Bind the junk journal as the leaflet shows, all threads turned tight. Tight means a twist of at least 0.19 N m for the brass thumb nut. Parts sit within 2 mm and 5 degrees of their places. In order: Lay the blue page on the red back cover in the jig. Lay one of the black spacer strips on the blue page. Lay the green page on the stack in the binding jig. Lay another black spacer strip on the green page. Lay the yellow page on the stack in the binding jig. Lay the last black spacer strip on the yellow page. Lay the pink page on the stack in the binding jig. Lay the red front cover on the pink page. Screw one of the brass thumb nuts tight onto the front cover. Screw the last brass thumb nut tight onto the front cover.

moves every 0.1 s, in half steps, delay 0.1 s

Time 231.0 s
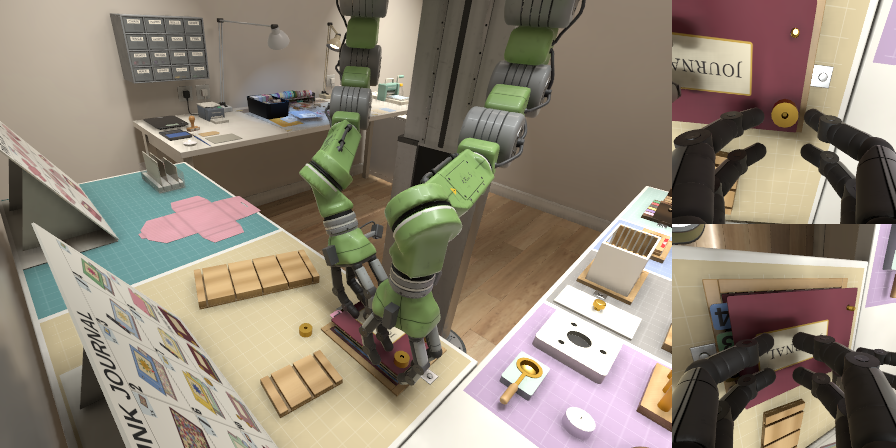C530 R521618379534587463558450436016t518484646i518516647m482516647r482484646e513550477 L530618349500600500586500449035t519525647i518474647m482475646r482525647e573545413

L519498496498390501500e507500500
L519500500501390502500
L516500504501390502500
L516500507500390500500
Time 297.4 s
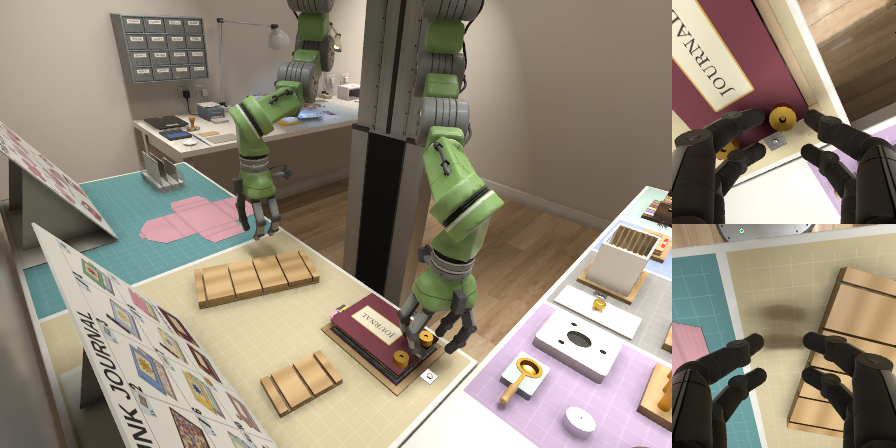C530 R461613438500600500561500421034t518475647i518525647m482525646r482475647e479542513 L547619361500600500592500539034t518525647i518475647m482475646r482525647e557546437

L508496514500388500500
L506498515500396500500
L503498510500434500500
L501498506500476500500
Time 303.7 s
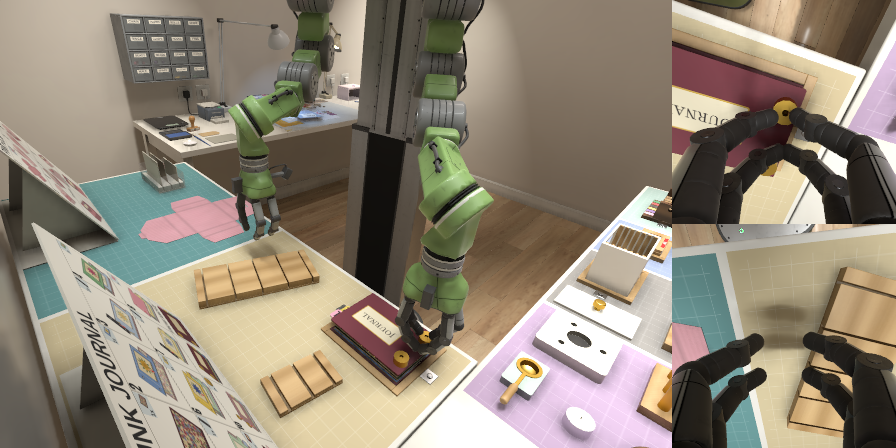C530 R461613438500600500561500421034t518475647i518525647m482525646r482475647e479542513 L542618360499600500580500440009t520512645i518487645m482495645r482504646e555547436

hold
hold
L498502508500530500500
L494502510500554500500
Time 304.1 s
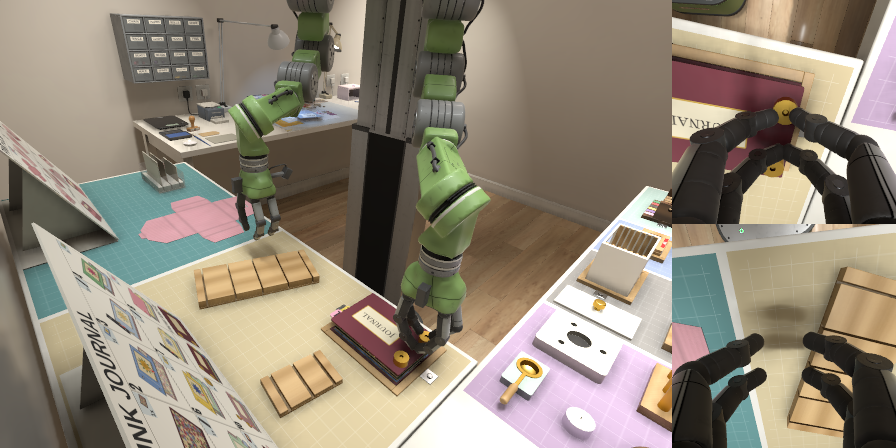C530 R461613438500600500561500421034t518475647i518525647m482525646r482475647e479542513 L542618361500600500577500437009t520512645i518487645m482495645r482504646e555548437

L496502509500544500500
hold
hold
hold
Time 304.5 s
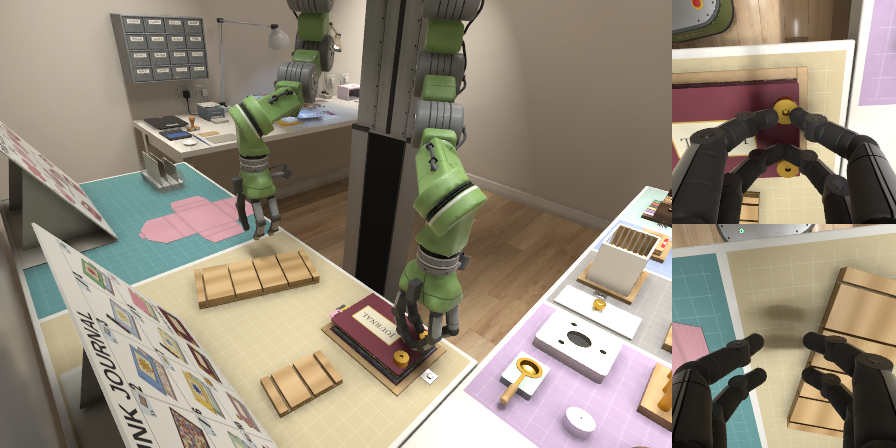C530 R461613438500600500561500421034t518475647i518525647m482525646r482475647e479542513 L541618361500600500561500421009t520512645i518487645m482495645r482504646e555548437

Rt500495500i500505500m500506500r500495500 Lt498478488i500533480m500533477r500467476
Rt500489500i500511500m500511500r500489500 Lt499492495i500516491m500513490r500486490
Rt500488500i500512500m500512500r500488500 Lt499508501i500495500m500489500r500512500
Lt499514501i500487501m500479501r500521501
Lt499516502i500484502
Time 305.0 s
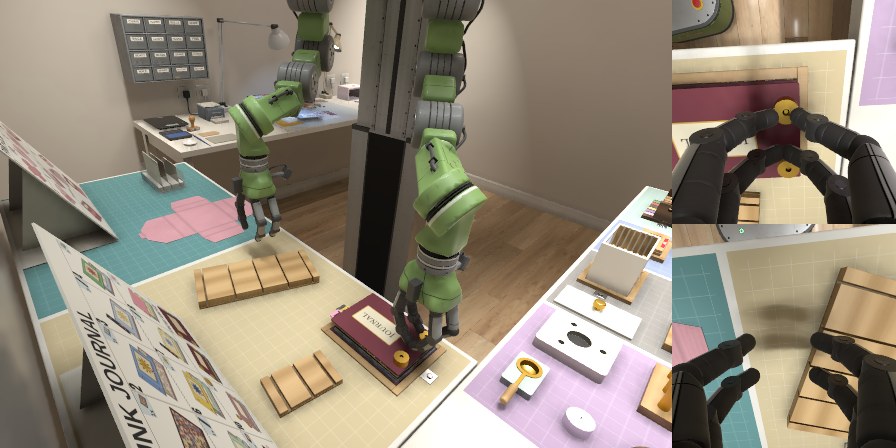C530 R461613438500600500561500421055t518464647i518535647m482535646r482465647e479542513 L541618362500600500560500420011t520514644i518486644m482491644r482509644e555548438

Lt498512502i500489502m500487502
L501498502t499503501i500496501
Lt499499500
Lt500498500i500501500
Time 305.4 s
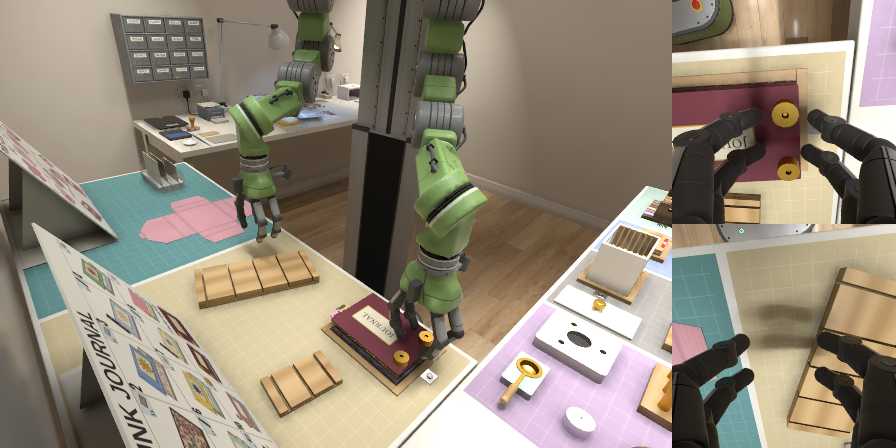C530 R461613438500600500561500421060t518462647i518538647m482537646r482462647e479542513 L542618362500600500560500420038t518528647i518473647m482474647r482525646e555549438

hold
L499494503
L499488503
L500474504t500505500i500495500m500494500r500506500
L504456507t500511500i500489500m500489500r500512500e502494503
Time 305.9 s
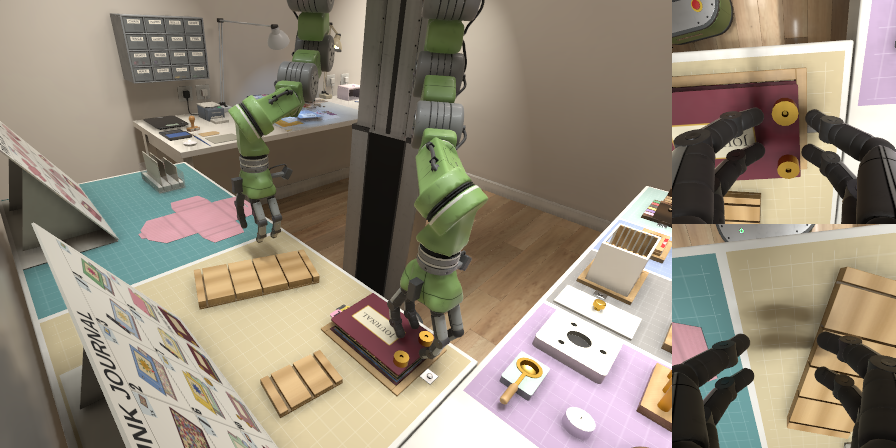C530 R461613438500600500561500421060t518462647i518538647m482537646r482462647e479542513 L542617362500600500560500420037t518527647i518474647m482474647r482526646e555548438

L507438512t500515500i500484500m500484500r500516500e502494508
Re499502498 L514424520e505486513
L519422524t500506500
L519430524
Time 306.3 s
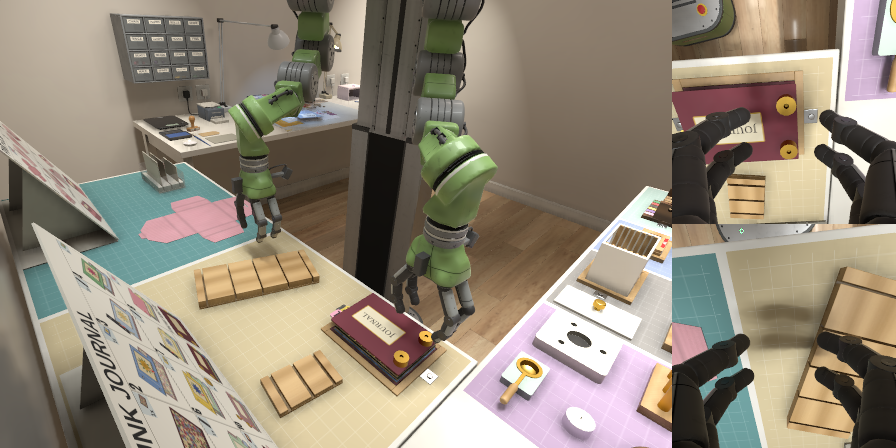C530 R461612438500600500561500421060t518462647i518538647m482538646r482462647e479542513 L544603364500600499560500420067t518542647i518459647m482459647r482541647e556545441

L514448520
L508466514
L504484507
L502494503
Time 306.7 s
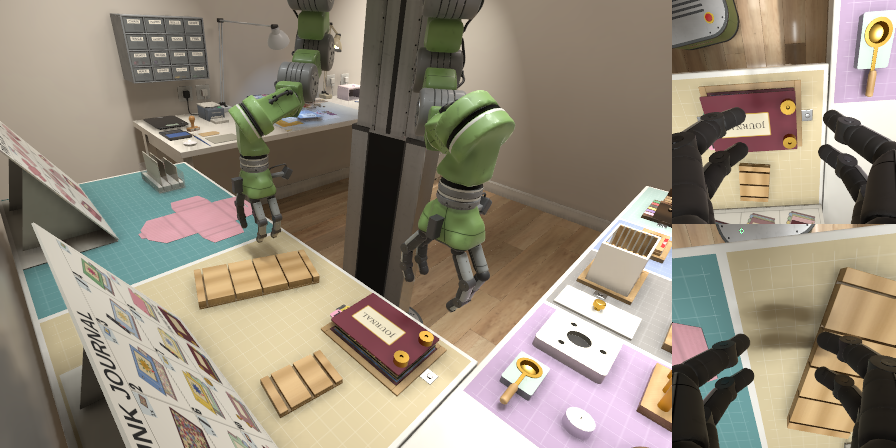C530 R461612438500600500561500421060t518462647i518538647m482538646r482462647e479542513 L546593367500600499560500420069t518543647i518457647m482457647r482542646e557543443

hold
hold
hold
L499496503
hold
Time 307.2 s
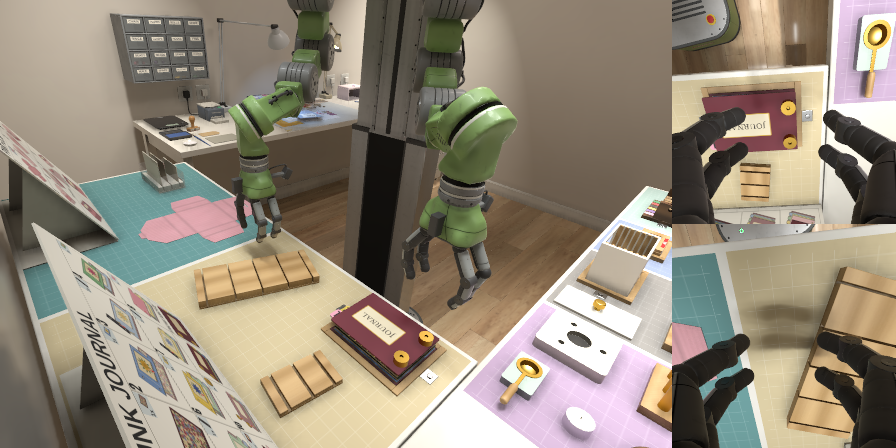C530 R461613438500600500561500421060t518462647i518538647m482538646r482462647e479542513 L547593367500600500560500420069t518543647i518457647m482457647r482542646e557543443

hold
hold
hold
hold
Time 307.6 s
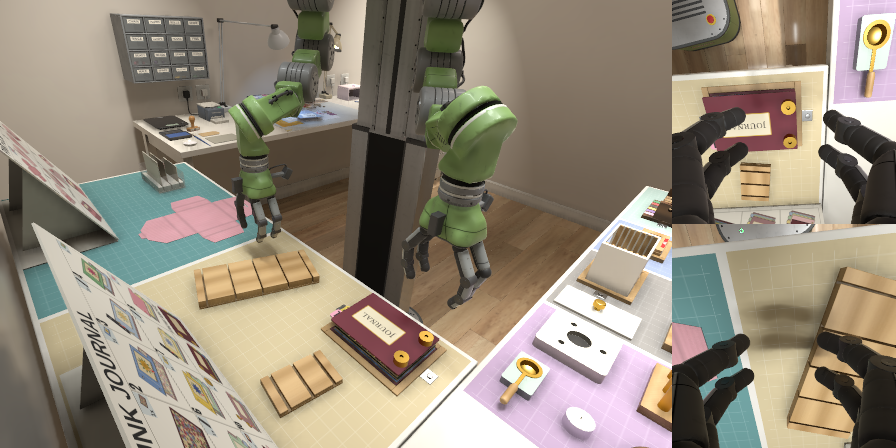C530 R461613438500600500561500421060t518462647i518538647m482538646r482462647e479542513 L546593367500600500560500420069t518543647i518457647m482457647r482542646e557543443

hold
hold
hold
hold
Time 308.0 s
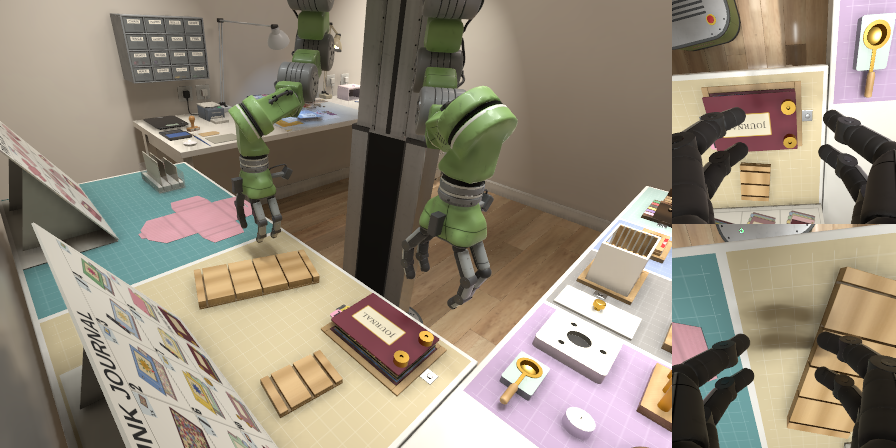C530 R461613438500600500561500421060t518462647i518538647m482538646r482462647e479542513 L546593367500600500560500420069t518543647i518457647m482457647r482542646e557543443

done
